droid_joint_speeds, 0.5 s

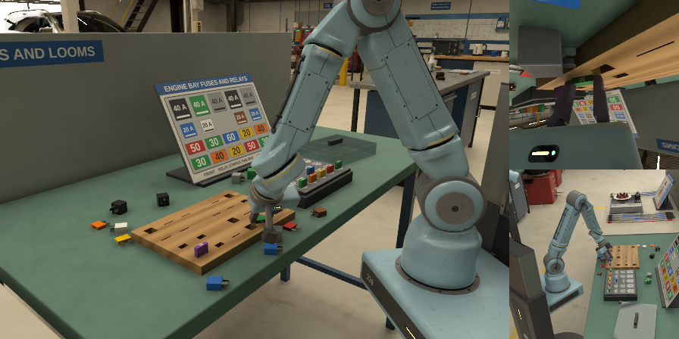R joints 24 24 26 135 -90 53 130, 432 -127 36, 12 -56 -82, 98 20 1, 28. Torso joints 481. Base. Camera 576 676 429, -16 -93 -33, -99 17 0

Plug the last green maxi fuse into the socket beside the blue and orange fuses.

[0.53, -0.31, 0.15, -0.08, 0.92, -0.40, -1.14, 0.73, 0.000, 0.000, 0.000, 0.000]
